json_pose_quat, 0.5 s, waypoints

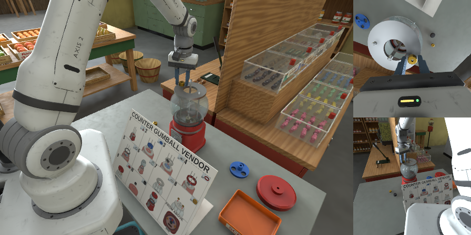R 524 292 329, -1 1 -100, -78 63 1, 31. Base. Camera 191 -361 722, 34 70 -63, 91 -42 2
{"arm": {"position": [0.524, 0.292, 0.329], "rotation": [0.001, 0.430, -0.903, -0.005], "gripper": 0.031}, "base": [0.000, 0.000, 0.000]}

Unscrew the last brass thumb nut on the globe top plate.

{"arm": {"position": [0.523, 0.292, 0.329], "rotation": [0.002, 0.476, -0.879, -0.001], "gripper": 0.000}}
